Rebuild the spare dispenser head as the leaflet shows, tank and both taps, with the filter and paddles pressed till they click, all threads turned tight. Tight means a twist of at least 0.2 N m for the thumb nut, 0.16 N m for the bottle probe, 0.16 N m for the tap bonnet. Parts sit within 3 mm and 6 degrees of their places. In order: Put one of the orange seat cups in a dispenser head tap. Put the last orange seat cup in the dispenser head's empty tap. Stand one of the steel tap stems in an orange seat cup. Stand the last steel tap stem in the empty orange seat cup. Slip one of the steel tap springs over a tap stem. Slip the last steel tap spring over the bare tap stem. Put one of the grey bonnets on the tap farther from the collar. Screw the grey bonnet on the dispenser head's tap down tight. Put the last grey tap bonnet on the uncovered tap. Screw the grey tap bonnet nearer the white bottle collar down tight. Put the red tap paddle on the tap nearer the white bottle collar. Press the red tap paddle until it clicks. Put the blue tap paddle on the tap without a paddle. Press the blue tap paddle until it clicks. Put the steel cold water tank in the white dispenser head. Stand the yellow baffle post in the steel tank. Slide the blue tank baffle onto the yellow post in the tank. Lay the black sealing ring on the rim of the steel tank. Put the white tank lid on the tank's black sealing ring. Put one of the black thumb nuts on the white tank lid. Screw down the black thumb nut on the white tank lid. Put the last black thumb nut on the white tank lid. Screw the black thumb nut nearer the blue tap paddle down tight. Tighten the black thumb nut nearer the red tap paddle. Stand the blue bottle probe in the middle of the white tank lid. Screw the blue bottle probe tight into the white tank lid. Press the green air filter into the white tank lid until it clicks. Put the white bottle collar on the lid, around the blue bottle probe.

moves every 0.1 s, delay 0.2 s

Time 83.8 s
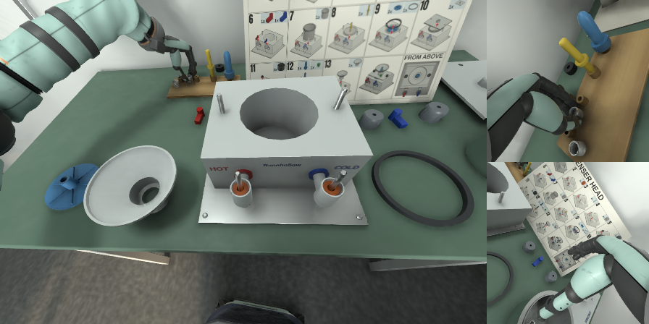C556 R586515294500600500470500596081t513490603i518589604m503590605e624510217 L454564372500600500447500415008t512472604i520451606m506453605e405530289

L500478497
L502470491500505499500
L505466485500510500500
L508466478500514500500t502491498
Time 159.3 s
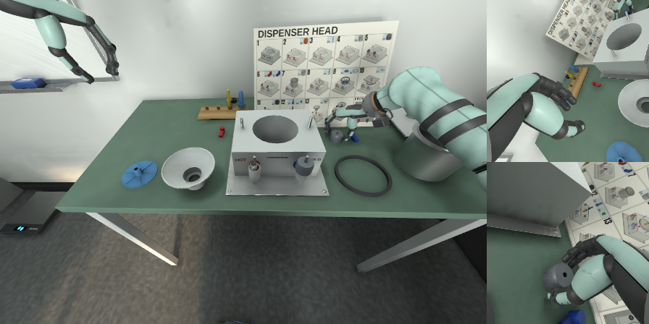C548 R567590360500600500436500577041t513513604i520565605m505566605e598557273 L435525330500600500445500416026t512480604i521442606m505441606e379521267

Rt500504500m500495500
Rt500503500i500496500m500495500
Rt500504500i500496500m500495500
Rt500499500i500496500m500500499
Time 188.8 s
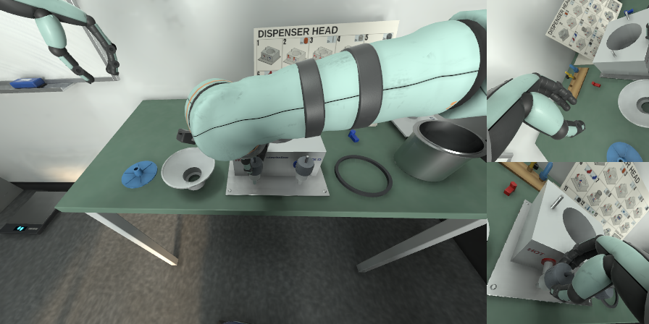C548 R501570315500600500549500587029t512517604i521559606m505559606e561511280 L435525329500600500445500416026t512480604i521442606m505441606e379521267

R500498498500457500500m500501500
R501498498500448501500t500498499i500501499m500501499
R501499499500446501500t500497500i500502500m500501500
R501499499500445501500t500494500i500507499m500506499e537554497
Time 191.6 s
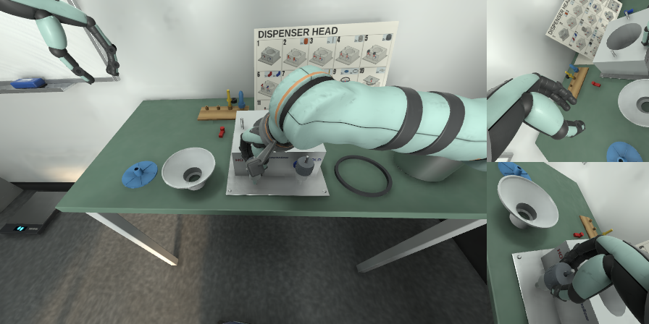C548 R501571315501600500448500586028t511518604i520559605m505558605e585536281 L435525330500600500445500416026t512480604i521442606m505441606e379522267

R500498498500498500500t501506499i500497499m500497499
R500498498500482500500t500499500i500501500m500501500
R500498498500463500500t500499500i500501500m500501500
R500498498500455501500t500498500i500502500m500502500
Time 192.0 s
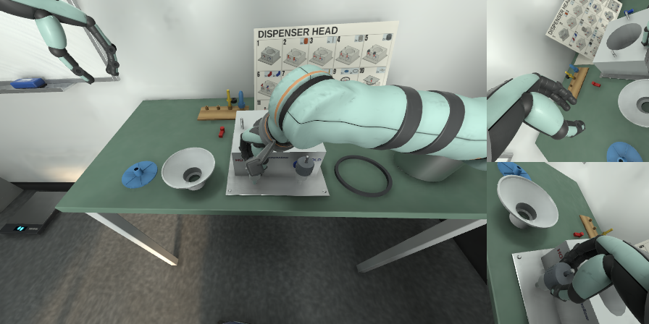C548 R501571315501600500444501583029t511517604i520559605m505559605e586538280 L435525330500600500445500416026t512480604i521442606m505441606e379521267

R501498499500454501500t500498500i500502500m500502500
R501499499500453501500t500495500i500506500m500506500e487523505
R501499499500453500500t502501500i500496500m501497500
R501499499500453500500t502501500m501495500
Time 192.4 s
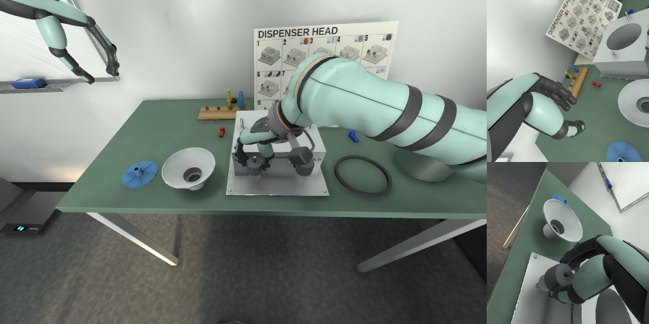C548 R501570315501600500405501530035t511514604i520562605m505562605e586549281 L435525330500600500445500416026t512480604i521442606m505441606e379522267

R500499499500457501500m500495500
R500498499501474501500i500499500m500497500
Rt501509499i499495499m500497499
R502498498500500499500t501517497i499492498m500494498
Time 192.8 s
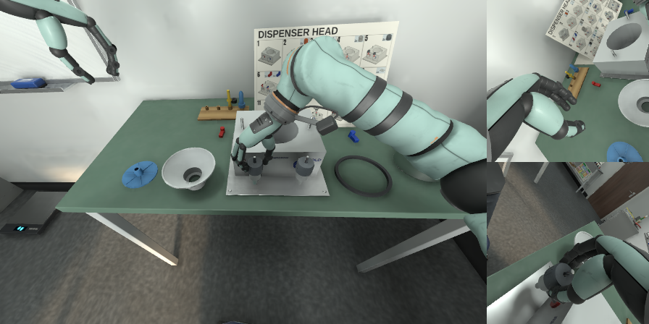C548 R500571315499600500406499466032t513514604i520559606m505559605e576550284 L435525330500600500445500416026t512480604i521442606m505442606e379522267

R502499499500504499500i499491498m500494497
R501499499500520500500t501515497m500493497
R501498499500537500500t501516496i498490497m500492497
R501498499501544500500t502517496
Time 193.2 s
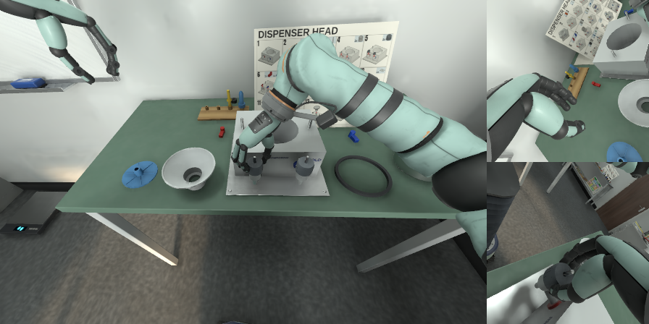C548 R501571315500600500405500469029t513517604i521559606m505558605e579550283 L436525330500600500445500416026t512480604i521442606m505441606e379522267

R501498498501546500500t503519495i498489497m499491497e520492493
R501498498500546500500t503520495
R501498499500546500500
R501498498500546500500t504520495
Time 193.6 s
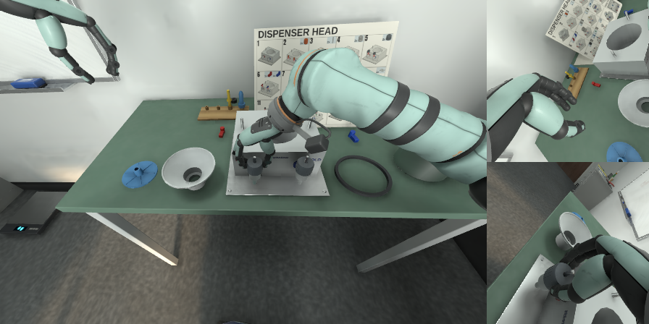C548 R500570315501600500406501535028t511517604i520559605m505558605e587545280 L435525329500600500445500416026t512480604i521442606m505441606e379522267

R501498498501543501500
R500498499501527501500
hold
hold
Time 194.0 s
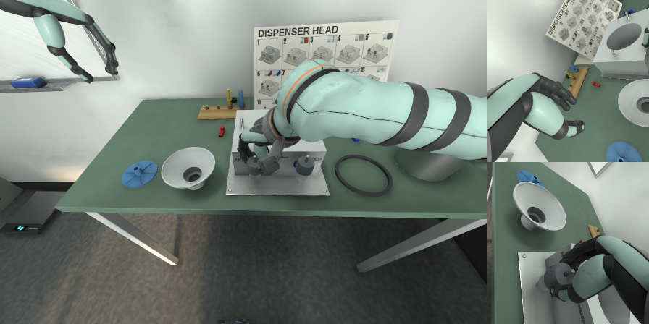C548 R501570315500600500447500585028t512517604i520558605m505558605e586534280 L435525329500600500445500416026t512480604i521442606m505442606e379521267

hold
hold
hold
R500498498500501500500t502510498i499494499m500495499
R500498498500499500500t501500500i500500501m500499500
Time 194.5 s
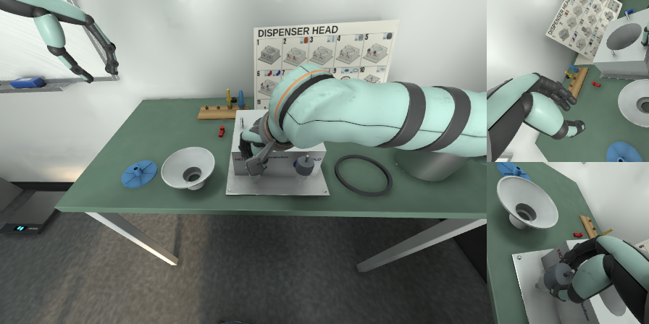C548 R500570315500600500448500585028t512517604i520558605m505558605e586534280 L435525329500600500445500416026t512480604i521442606m505441606e379521267

R500498498500482500500t500499500i500501500m500501500e506518499
R501498498500463500500t500499500i500502500m500502500
R501499498500455500500t500498500m500502500
R501499499500453500500t500498500i500503500m500502500
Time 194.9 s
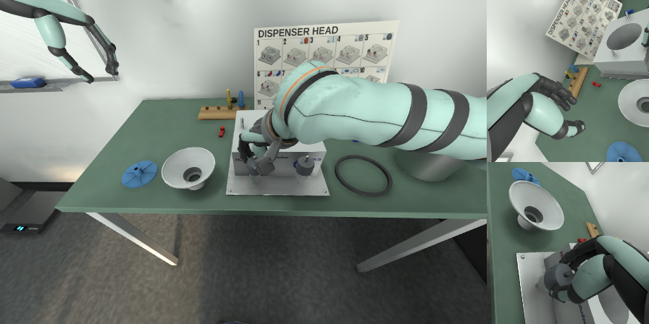C548 R501570315501600500421501561033t512515604i520560606m505561605e588540280 L435525330500600500445500416026t512480604i521442606m505441606e379522267

R501499500500453501500t500495500i500506500m500506500
R501499500500454501500t501504500i500495500m501497500
R501499499500453500500t501506500m501495500e473512510
R500498498501456500500m501495500
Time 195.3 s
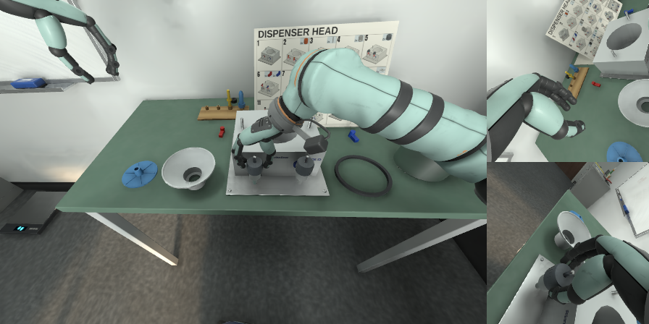C548 R501570315500600500400500504038t512513604i520563606m505564606e584548282 L435525330500600500445500416026t512480604i521442606m505441606e379522267

R500498499501474500500t500502500i499498499m500494500
R501498499500493500500t500508499i499494499m500496499
Rt500517496i499490497m500493497
R501499498500504500500t500524493i498487496m500491495
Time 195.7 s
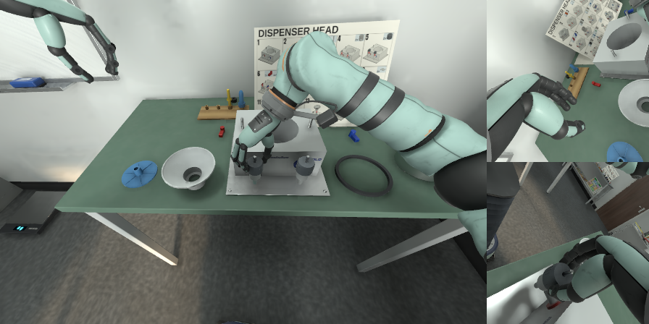C548 R500570315499600500407500463031t514516605i520559606m505558606e576549284 L435525329500600500445500416026t512480604i521442606m505442606e379521267

R501499499500520499500
R501498499500537499500t501523494i498487497m500490497
R501498499501544500500
R501498499501545500500
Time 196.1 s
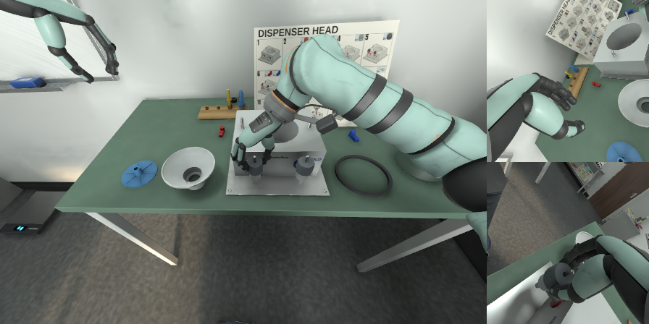C548 R500570315501600500400501501028t511518604i521558605m506559605e582549282 L435525329500600500445500416026t512480604i521442606m505441606e379521267

R501498499500546500500
R501498499500546501500e507481496
R501498498501546500500t504523494m499489496
R501498498501542500500
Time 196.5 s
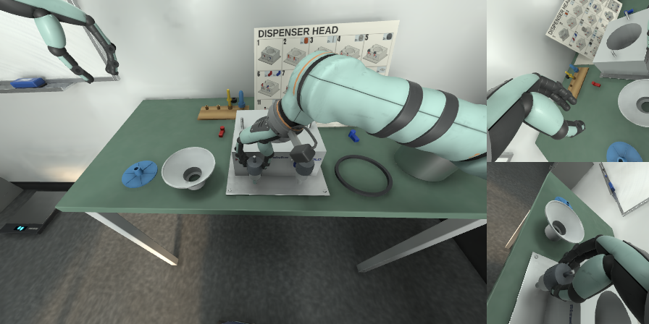C548 R501570315500600500419501558028t511517604i521557606m506558605e588541280 L435525330500600500445500416026t512480604i521442606m505441606e379522267

R501498499501526500500
hold
R501498499500502500500t506523494
hold
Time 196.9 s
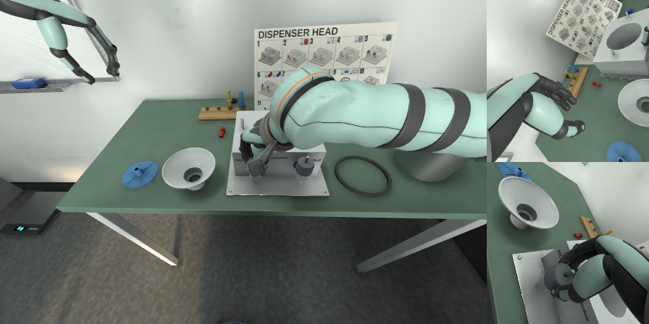C548 R501571315500600500448500585028t510518604i521557606m505559605e586534280 L436525330500600500445500416026t512480604i521442606m505441606e379522267

hold
Rt505517496i498491497m500492497
R501498498500498500500t501506499i499497499m500497499
R500498498500482500500t500499500i500501500m500501500
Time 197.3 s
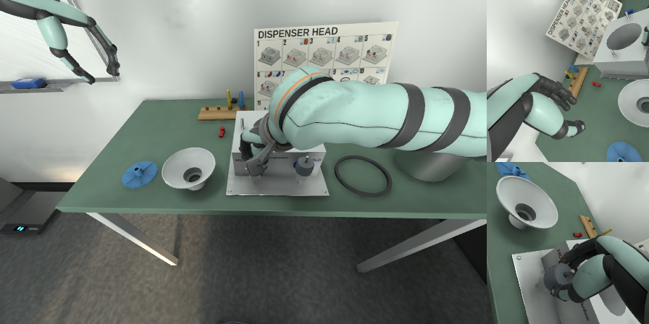C548 R501571315500600500448500586028t511518604i521557606m505559605e586534280 L436525330500600500445500416026t512480604i521442606m505441606e379522267

R500498498500464500500t500499500i500501500m500501500
R501499498500455500500t499499500i500502500m500502500
R501499499500453500500t499498500i500502500m500502500e497529503
R501499499500453501500t500495500i500506500m500505500
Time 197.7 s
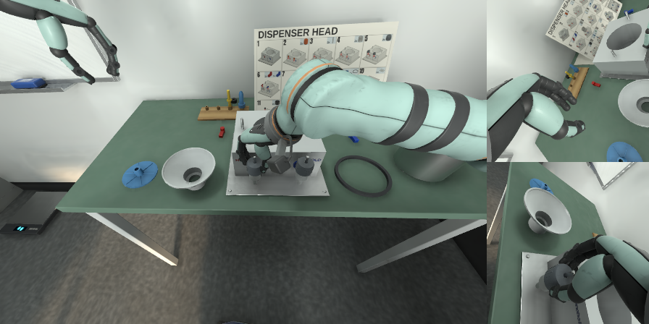C548 R501571315501600500416500554033t511515605i521560606m505561606e589541280 L435525330500600500445500416026t512480604i521442606m505441606e379522267

R501498500500453501500t502505500i499495500m500496500
R501498499500453500500t502507500i499493500m500494500
R500499498500457500500
R500499499500474500500t501502500i499496499m500498499
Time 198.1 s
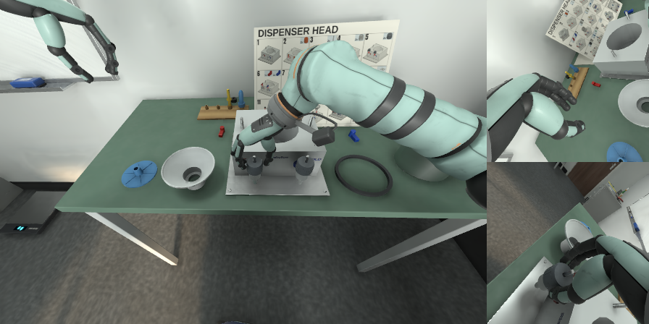C548 R501570314500600500403500477031t513516605i521559606m505560606e581548282 L435525329500600500445500416026t512480604i521442606m505441606e379521267

Rt499511498i499494498m500496498
Rt498520495i499490497m500493497
R501498499501504500500t498525492i499487496m500490496
R501498499501520500500t497524493
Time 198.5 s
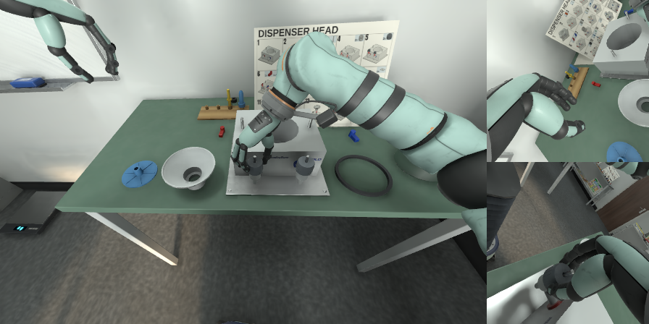C548 R500570315500600500407500463029t515517605i520558606m505558605e577548284 L435525329500600500445500416026t512480604i521442606m505441606e379521267

R501498499500537500500
R501498499500544500500
R501498500500546500500t503523493i497489497m499489496e519489492
R501498501500547500500
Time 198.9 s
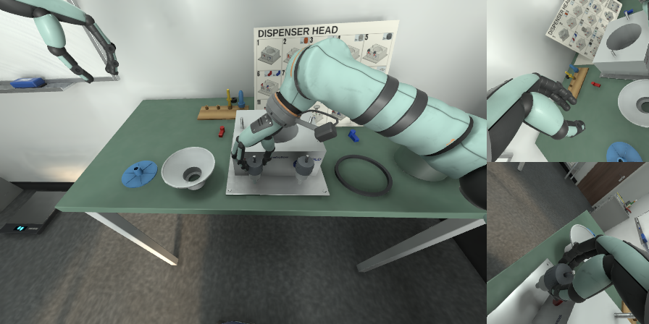C548 R500570314501600500400500509028t508518604i522556605m506560605e585546281 L435525329500600500445500416026t512480604i521442606m505441606e379521267

R501498501500547500500t510522494m499488496
R501498501501546500500
R501497501501543500500t513522494
R501497499501528501500t516522494i497489497
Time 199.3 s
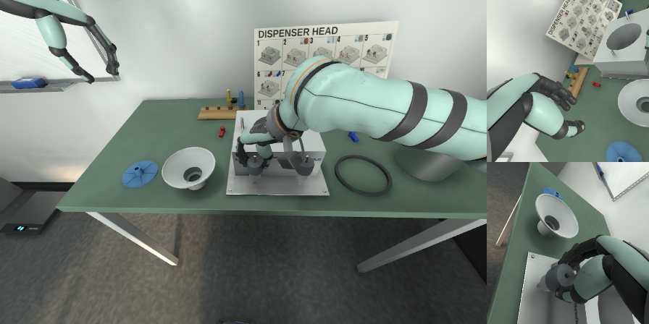C548 R500571315501600500429501570026t503519603i521557605m506559605e588536280 L435525330500600500445500416026t512480604i521442606m505441606e379522267

hold
Rt519521494i497487496m499492497
hold
R500498498500500500500
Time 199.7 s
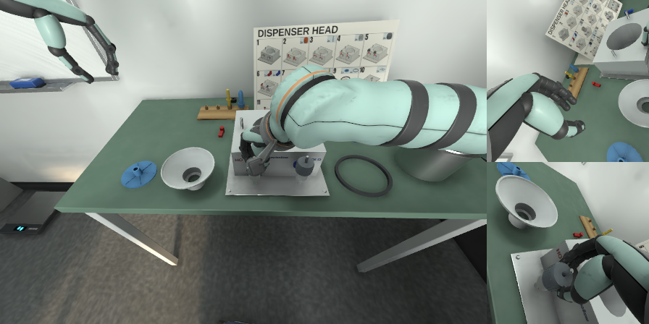C548 R501570315500600500447500585023t503521603i521557606m505556605e586532279 L435525329500600500445500416026t512480604i521442606m505441606e379521266

Rt520521494
hold
hold
Rt515519495i497488496m500494498
Rt507508499i499495499m500498499
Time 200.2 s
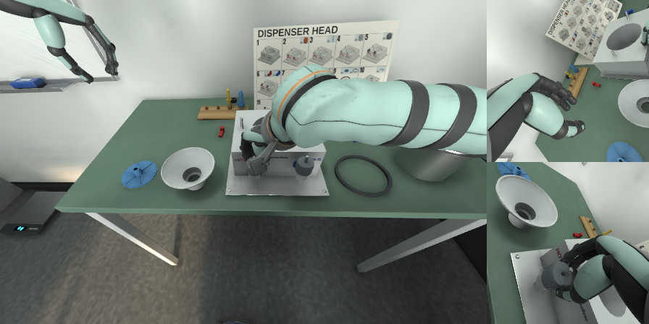C548 R501571315500600500447500585024t505520603i520558606m505555604e586532279 L435525329500600500445500416026t512480604i521442606m505441606e379521266

Rt499500500i500501500m500501500
Rt500499500m500501500
Rt501498500i500502500m500502500
Rt502498500i500502500m500502500
Rt503496500i500505500m500504500
Rt507492501i500507500m500510500
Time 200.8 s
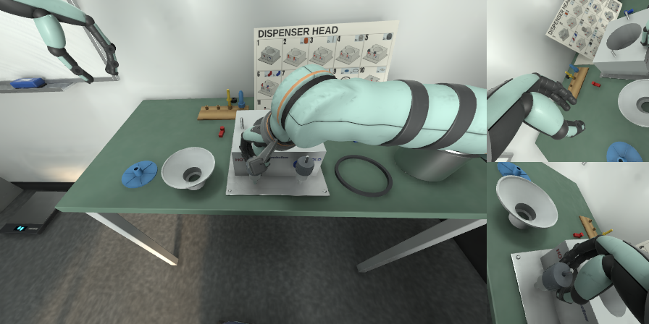C548 R501570315500600500447500585028t502518603i521560606m505558605e586532280 L435525329500600500445500416026t512480604i521442606m505441606e379521267

Rt510492501m500508500
Rt508496501m501505500
R501498499t504500501i499501500
R500491498500501500500
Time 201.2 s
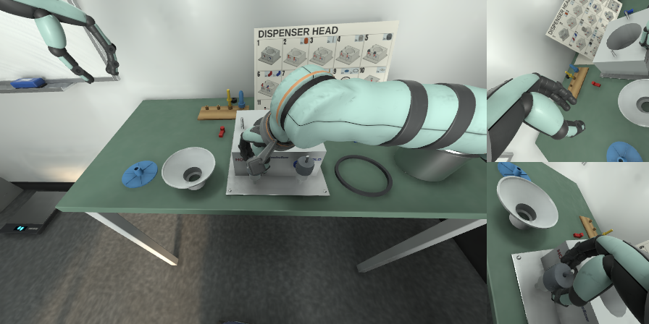C548 R501570315500600500447500585043t510511604i521566606m505566605e586532280 L435525330500600500445500416026t512480604i521442606m505441606e379521267

R500482497m500500501
R500474497t500501500
R500469498
R500472498
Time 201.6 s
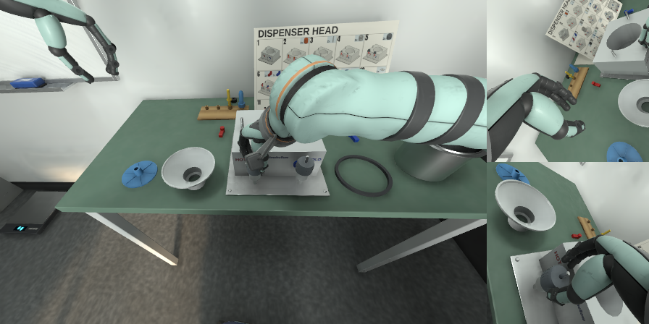C548 R500564315500600500448500586043t512511605i520567606m506567605e586527279 L435525330500600500445500416026t512480604i521442606m505441606e379521267

R501479499
R501488499
R501495499
hold
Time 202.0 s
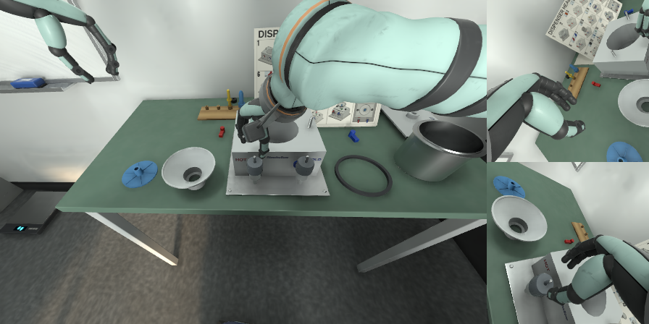C548 R501555315500600500448500586042t513512605i520567606m505567606e585522278 L435525330500600500445500416026t512480604i521442606m505442606e379522267

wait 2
Rt500499500i500502500m500498499
Rt500492501i498509501m499486492
Rt500484500i495517500m499475478
Rt500480499i495518499m500473465
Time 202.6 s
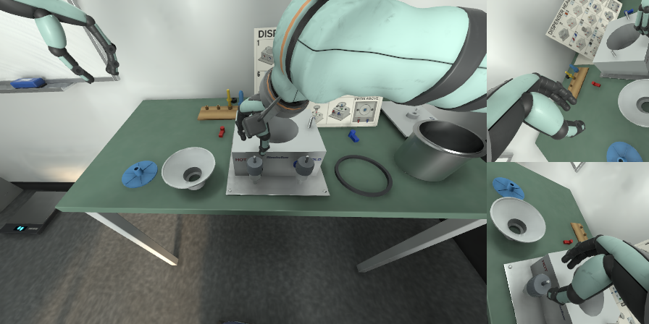C548 R500555315500600500448500586043t512510605i520570606m505563604e585522278 L435525330500600500445500416026t512480604i521442606m505441606e379521267

Rt500485498i495513497m500483469
Rt500491498i498506498m500494482
Ri498503499m501499492
Rm500500495
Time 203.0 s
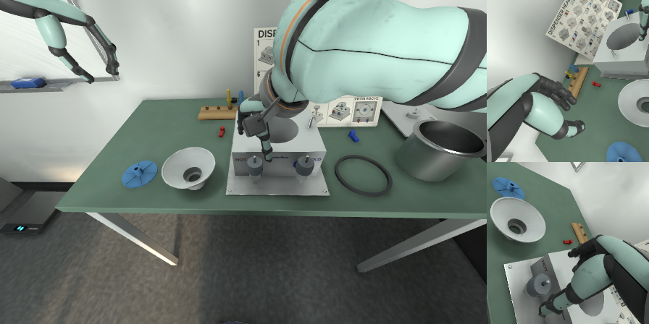C548 R500555315500600500448500586059t512491604i514588604m505536568e585522278 L435525330500600500445500416026t512480604i521442606m505441606e379521267

Rt500505501i499498500
Rt500511501i499493501m500500497
Rt500516501i499489501
Rt500513500i500486500
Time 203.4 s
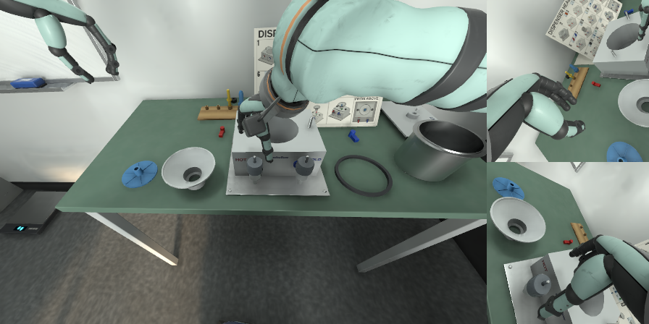C548 R500555315500600500448500586051t513497604i513584605m505536563e585522278 L435525330500600500445500416026t512480604i521442606m505441606e379521267

Rt500512500i500487500
Rt500513500i500488500
Rt500505500i500490500
Rt500506499i500495500
